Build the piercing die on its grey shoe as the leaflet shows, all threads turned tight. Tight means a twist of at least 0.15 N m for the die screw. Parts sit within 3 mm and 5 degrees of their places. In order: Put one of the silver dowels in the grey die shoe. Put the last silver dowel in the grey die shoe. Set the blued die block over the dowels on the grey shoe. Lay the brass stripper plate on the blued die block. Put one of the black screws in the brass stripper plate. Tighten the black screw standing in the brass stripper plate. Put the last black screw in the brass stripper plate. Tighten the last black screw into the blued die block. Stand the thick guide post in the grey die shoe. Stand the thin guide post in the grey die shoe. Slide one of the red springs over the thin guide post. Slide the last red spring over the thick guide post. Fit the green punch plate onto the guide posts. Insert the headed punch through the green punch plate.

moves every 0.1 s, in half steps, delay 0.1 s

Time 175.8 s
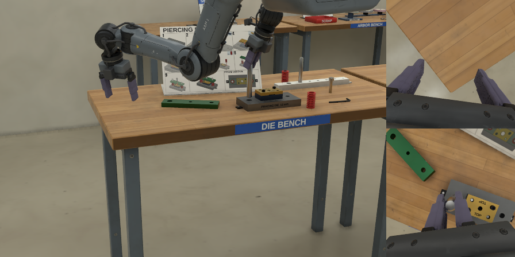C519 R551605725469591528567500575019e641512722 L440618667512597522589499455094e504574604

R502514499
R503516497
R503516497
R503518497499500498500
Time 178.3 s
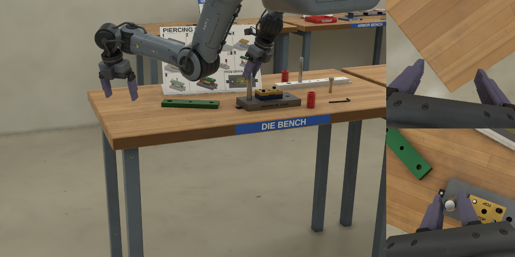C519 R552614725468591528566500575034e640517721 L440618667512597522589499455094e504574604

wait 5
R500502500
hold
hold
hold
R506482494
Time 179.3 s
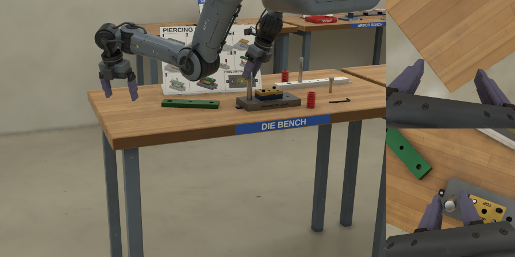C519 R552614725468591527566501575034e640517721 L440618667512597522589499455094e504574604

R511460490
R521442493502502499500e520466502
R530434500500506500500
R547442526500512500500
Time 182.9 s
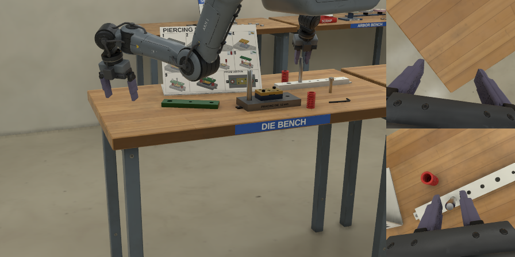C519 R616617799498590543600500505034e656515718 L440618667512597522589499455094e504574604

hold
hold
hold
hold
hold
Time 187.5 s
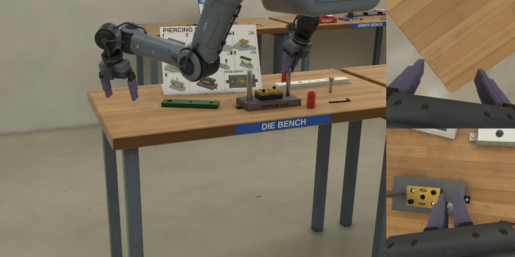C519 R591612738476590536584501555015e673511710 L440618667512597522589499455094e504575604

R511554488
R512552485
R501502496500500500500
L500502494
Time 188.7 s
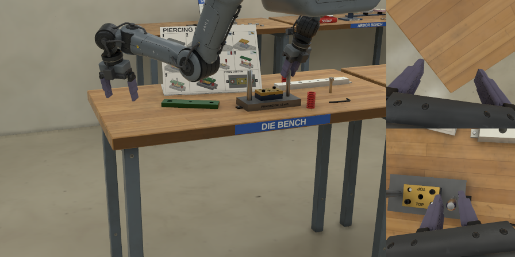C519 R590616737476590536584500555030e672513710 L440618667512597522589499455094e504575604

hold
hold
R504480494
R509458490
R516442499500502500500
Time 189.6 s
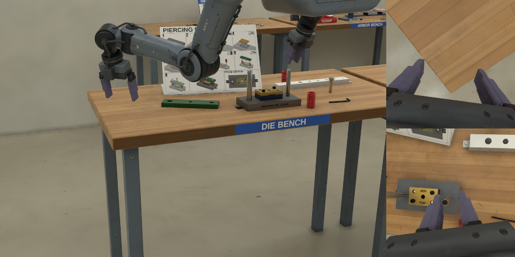C519 R595602742477590537585500552037e679508707 L440618667512597522589499455094e504575604

R520506607506512504500e485498511
R518514608507512502500e475500519
R516516609507510502500
R517522606507510502500
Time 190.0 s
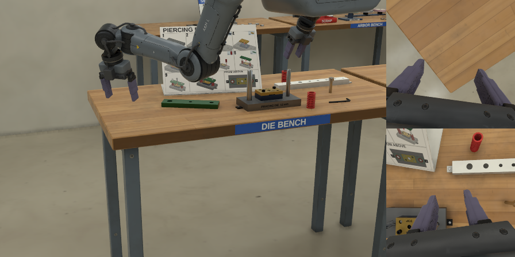C519 R599603766478587543589500545048e676507709 L440618667512597522589499455094e504575604

R515526607508512504500
R512530604508512504500
R511536600507512502500
R510542592507510502500
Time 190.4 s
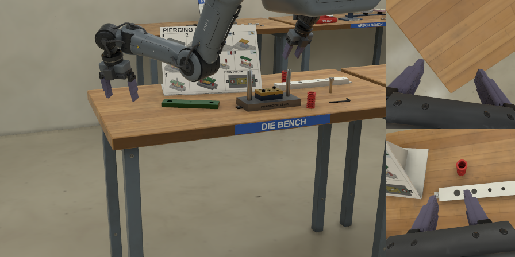C519 R602609789480585549593501538048e667511714 L440618667512597522589499455094e504575604

R506544578505508502500
R502540554504506501500
R498532532
R500520513
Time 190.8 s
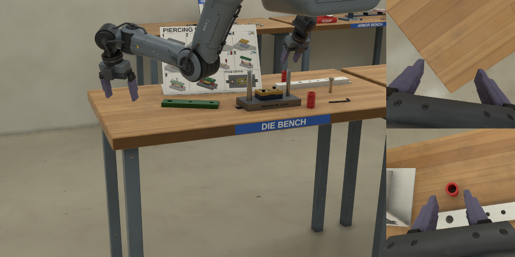C519 R604617807482583553595500532048e653519718 L440618667512597522589499455094e504575604

hold
L500500500
R499502498
hold
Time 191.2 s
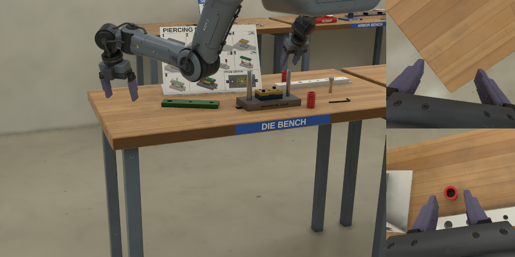C519 R604620808482582554595500531048e650521718 L440618667512597522589499455094e504575604

hold
hold
R500502500
hold
hold
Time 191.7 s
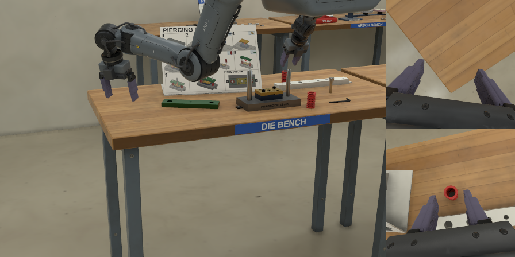C519 R604620808482582554595500531048e650521718 L440618667512597522589499455094e504575604

hold
R497516510
R492534520503502501500
R488544521
R492544520
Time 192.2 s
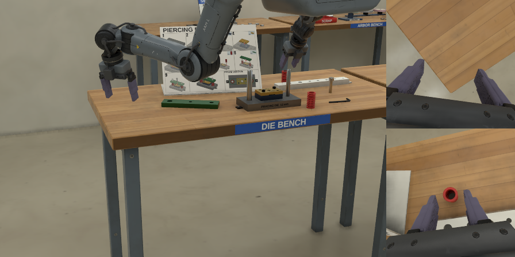C519 R603624811482582554595500531048e646524718 L440618667512597522589499455094e504575604

R495536516
R498526511
R498514505
hold
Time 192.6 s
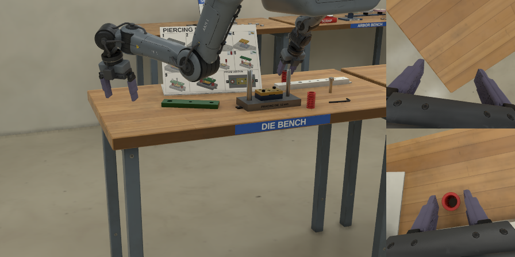C519 R601632814482582555595501531048e635532717 L440618667512597522589499455094e504575604

R503500501500500500500
R503500501500500500460
R500500500500500500460
R499500498500500500460
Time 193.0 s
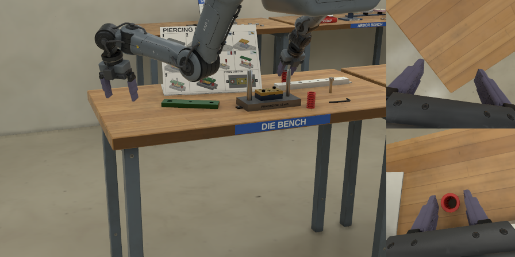C519 R602632814482582555595500531048e634533717 L440618667512597522589499455094e504575604

R500500500
R501500502500500500463
R500500500
hold
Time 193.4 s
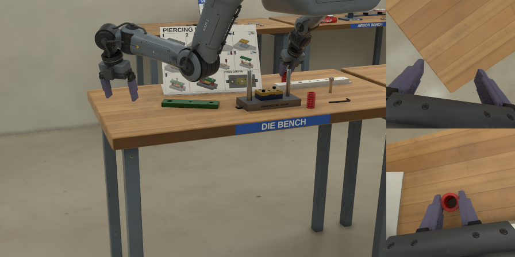C519 R601632814482582555595500531030e634533717 L440618667512597522589499455094e504575604

hold
hold
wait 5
R501500502
hold
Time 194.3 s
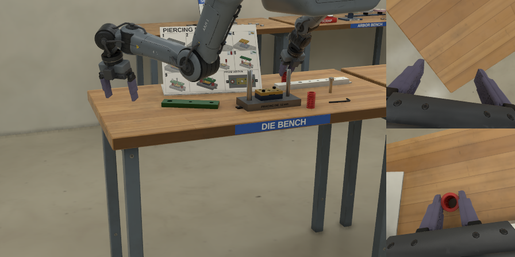C519 R601632814482582555595501531030e635533717 L440618667512597522589499455094e504575604

hold
hold
R499480498
R499458490
R499440473e570440512
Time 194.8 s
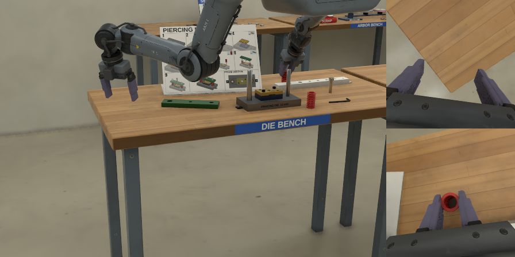C519 R601631814482582555595501531030e636532717 L440618666512597521589499455094e504575604

R493432449e584432503
R489432432e588438491
R488436422e580450486
R487440413e568458483
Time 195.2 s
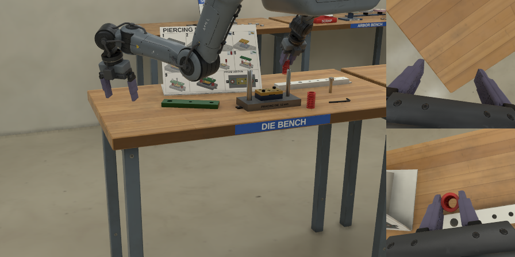C519 R600617804482582555595500531030e653518718 L440618667512597522589499455094e504575604

R487444412
R486448410
R486450410
R485454408
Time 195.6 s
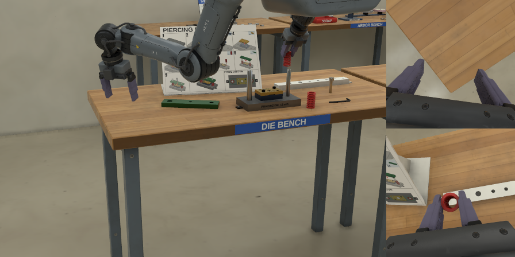C519 R598604784482582555595500531030e668510713 L440618667512597522589499455094e504575604

R485458406
R485460406
R486462403
R485468401
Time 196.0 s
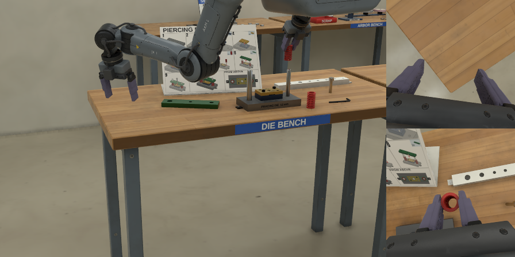C519 R595594764482582555595500531030e676507709 L440618667512597522589499455094e504575604

R484478402
R485498412
R489518430
R493530460e487508511
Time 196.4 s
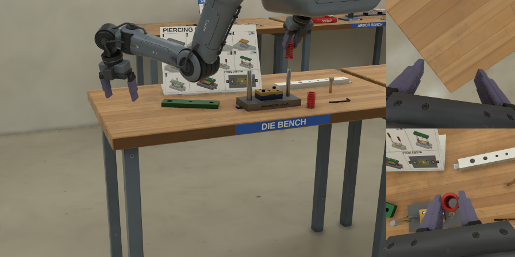C519 R592590743482582555595500531030e676507709 L440618667512597522589499455094e504575604

R497534486e489504506
R499522498
hold
hold
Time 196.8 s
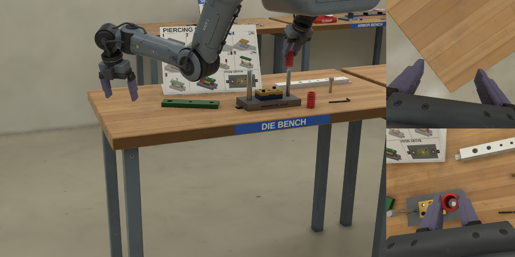C519 R591596738482582555595500531030e674508710 L440618667512597522589499455094e504575604

hold
R500506500497500497500
R500514500494500494500
R500518500
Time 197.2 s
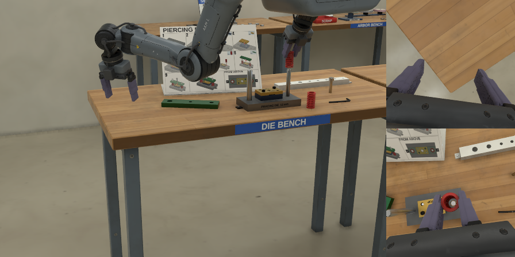C519 R591597737483583553595499531030e673508710 L440618667512597522589499455094e504575604

R502522499497500499500
R502532499
R500544500
R500554500
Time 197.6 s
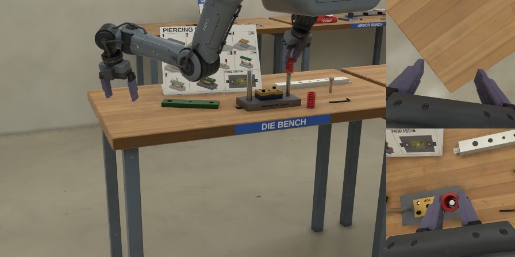C519 R591603737485584552595499531030e671510711 L440618667512597522589499455094e504575604

R499562498
R500566500
R500564500
R502554499
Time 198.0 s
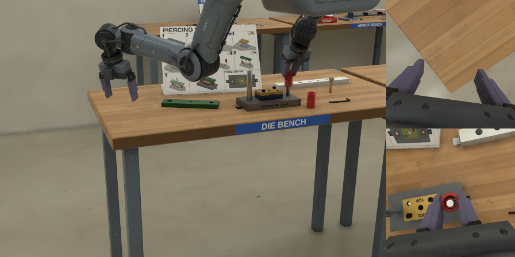C519 R591617738485584552595499531030e669515712 L440618667512597522589499455094e504575604

R502542499
R501532497499498498500e487508506
R501524496
R503514497
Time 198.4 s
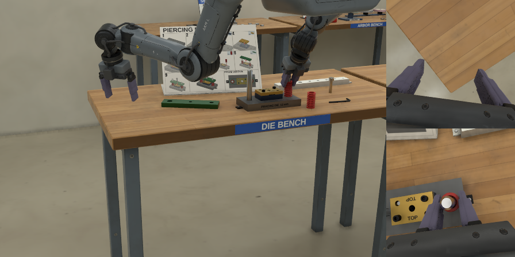C519 R591625737484584552595498531030e666519712 L440618667512597522589499455094e504575604

R503512497497500499500
R502508499497500499500
R501502502
hold
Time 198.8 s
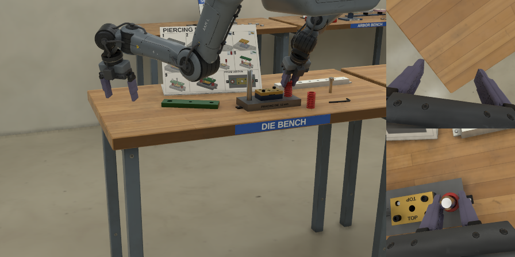C519 R591625737484584552595499531030e666519712 L440618667512597522589499455094e504575604

R501502502500500500500
hold
hold
R500502500500502500517
hold
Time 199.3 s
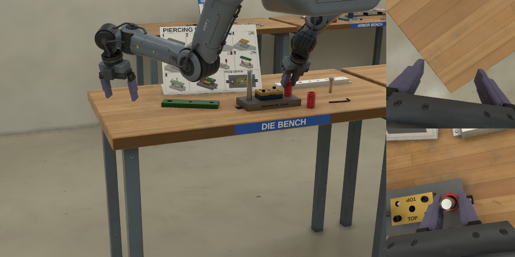C519 R591625738484584552595499532030e666519712 L440618667512597522589499455094e504575604

R500502500499500498500
hold
hold
hold
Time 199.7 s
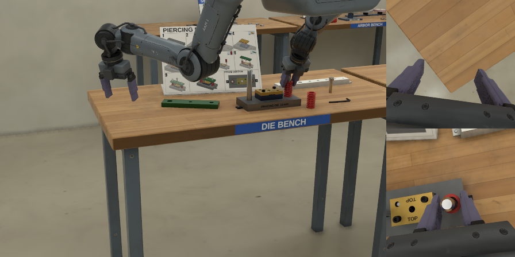C519 R591626738485584552595498531043e665520713 L440618667512597522589499455094e504575604

hold
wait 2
R507488483
R513478464
R522472448498502501500
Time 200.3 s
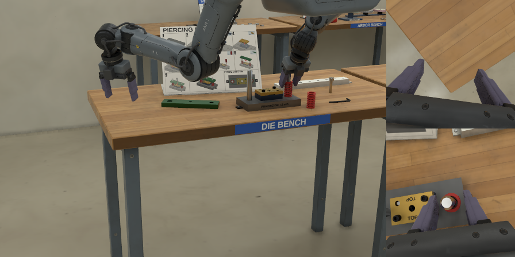C519 R592625736485584552595498531047e666519712 L440618667512597522589499455094e504575604

R532468440496506499500
R541474448489516498500
R548484460482526498500
R549492471480528498500
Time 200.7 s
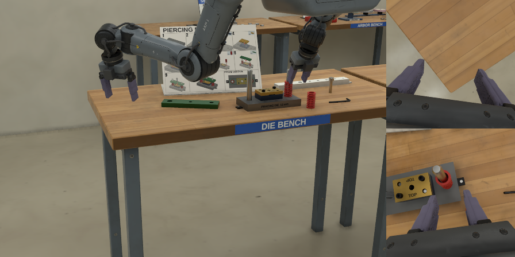C519 R599618724488586549597499526047e673517709 L440618666513597522589499455094e504575604

R550498472480526498500
R542506479487520498500
R532512487493512498500
R517510494496504499500
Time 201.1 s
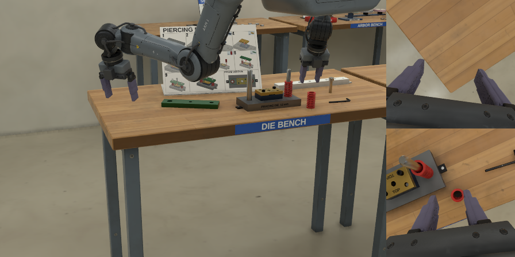C519 R609618719497592539600501507047e676515707 L440618667512597522589499455094e504575604

R506504498
hold
hold
R501520504e489502504
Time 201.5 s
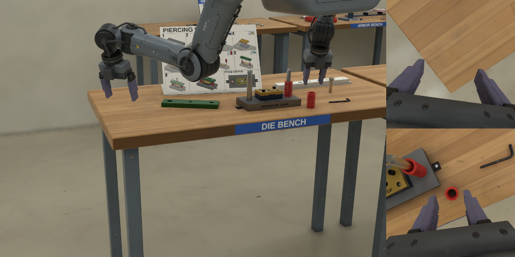C519 R611619718498593537600500505047e678515706 L440618667512597522589499455094e504575604

R501542510
R500550513502500499500
R499550511
R499542511
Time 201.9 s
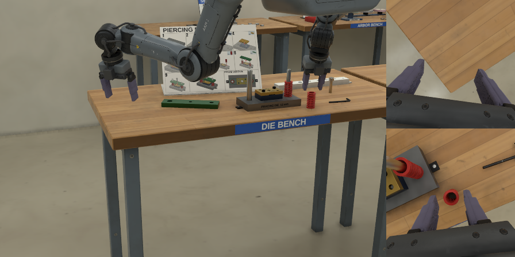C519 R611626720498593537600500505047e675517708 L440618667512597522589499455094e504575604

R499530509
R499516504
hold
hold
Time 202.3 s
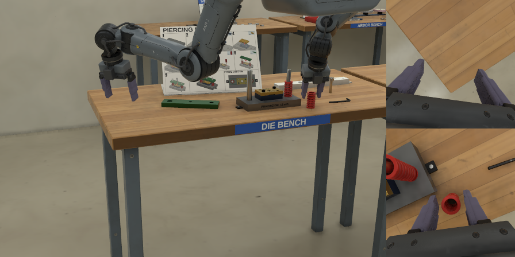C519 R611633721498593538600500505047e673520708 L440618667512597522589499455094e504575604

R500498500501500502460
R500498500501500502460
R500500500500500500460
hold
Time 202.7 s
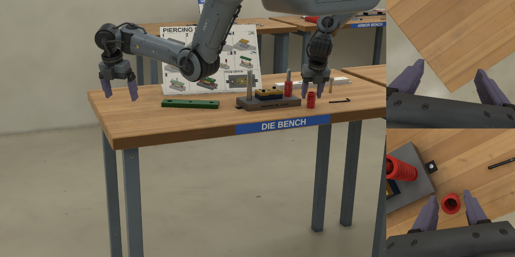C519 R611633721497592538600501505047e674520708 L440618667512597522589499455094e504575604

hold
R500500500500500500465
hold
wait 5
R500482500
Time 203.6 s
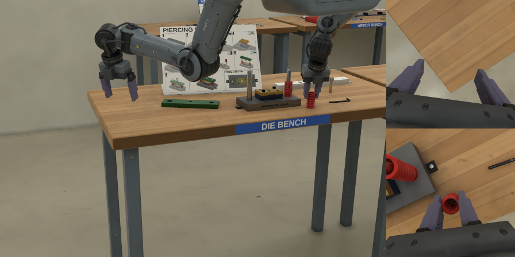C519 R611633721498592538600501505030e673520708 L440618667512597522589499455094e504575604

R494460502500498500500
R478440503500488500500
R459428503500478500500
R441426505500472500500
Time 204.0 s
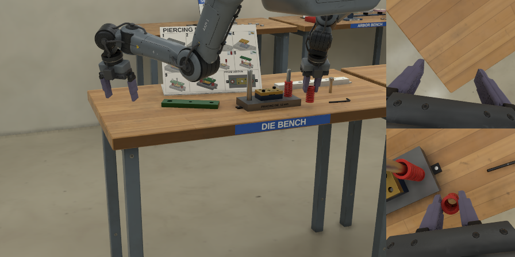C519 R609625721496593538600501509030e675517708 L440618667512597522589499455094e504575604

R430428507500470500500e470476523
R424430507500468500500
R420432506500468500500
R417436505500468500500
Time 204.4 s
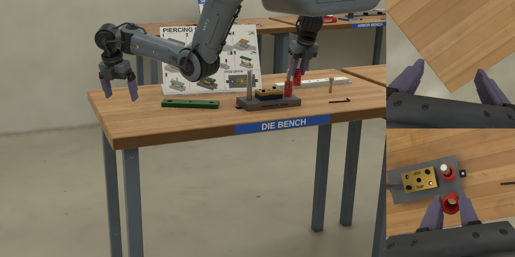C519 R594609723487592536595501532030e670512712 L440618667512597522589499455094e504575604

R415440506500468500500
R413444506500468500500
R411448505500468500500
R407452506500468500500
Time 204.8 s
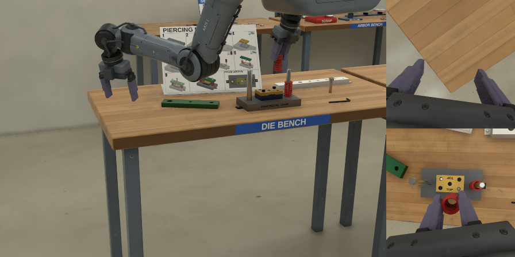C519 R576596723479593532584501554030e659508717 L440618667512597522589499455094e504575604

R407460506500470500500
R417486505501474502500e439488514
R436512503501482502500e450502509
R465526501500490500500
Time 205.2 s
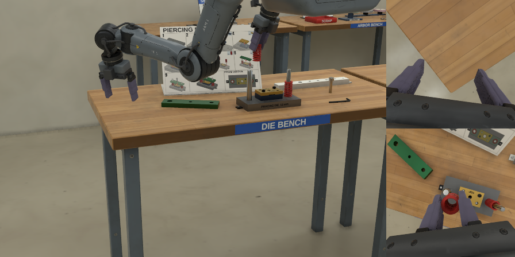C519 R556588725472593526570501571030e645505722 L440618667512597522589499455094e504575604

R488530502
R501522502
hold
R502500499
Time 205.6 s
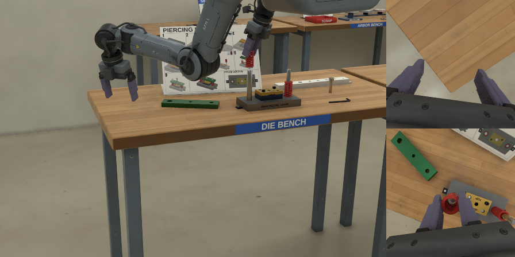C519 R551594725471593525567501575030e640508722 L440618667512597522589499455094e504574604

hold
hold
R502506499499500496500
R501514497497500492500
R501520497498500494500
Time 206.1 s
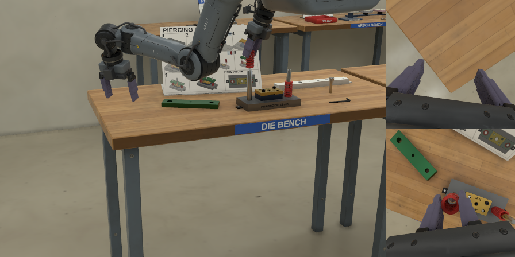C519 R552594725472593525567500574030e640508722 L440618667512597522589499455094e504574604

R502524499
R502536499
R502552499499500498500
R502562499
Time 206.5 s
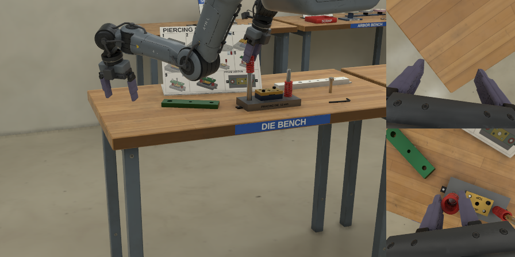C519 R552600725474594524567499575030e638511722 L440618667512597522589499455094e504574604

R501568497
R501570497
R504570499e486530496
R504562499e484524497
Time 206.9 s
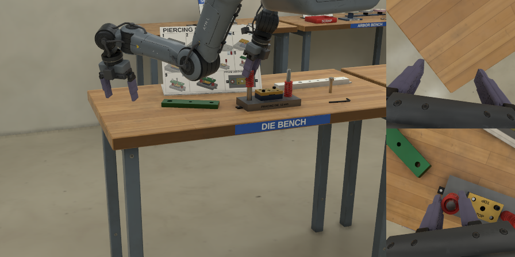C519 R551615724474593524567499574030e637519721 L440618667512597522589499455094e504574604

R504548499
R505536496
R507528496497500497500
R507516496
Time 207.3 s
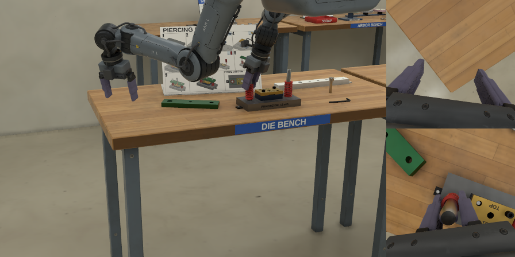C519 R551626724474593524567499574030e635523720 L440618667512597522589499455094e504575604

hold
R505506496
R502500499499500498500
hold
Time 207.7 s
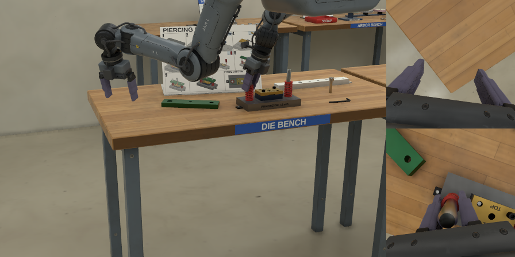C519 R551626724474594524567500574030e635524720 L440618667512597522589499455094e504575604

hold
hold
R502500499499500498517
hold
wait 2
